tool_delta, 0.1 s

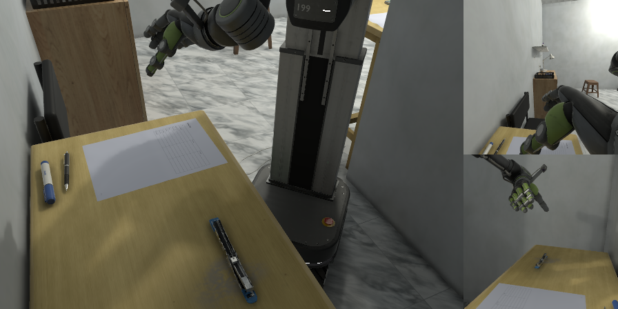R -144 279 658, -74 67 1, -17 -20 97, 78, tips 16 -2 113, 22 100 110, 6 84 113, -12 91 112, -29 93 93. Camera 564, 0 62 79, 100 0 0

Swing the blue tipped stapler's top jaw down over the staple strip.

R500500500500500500483t500500500i496500499m500467462r500454457l503449477
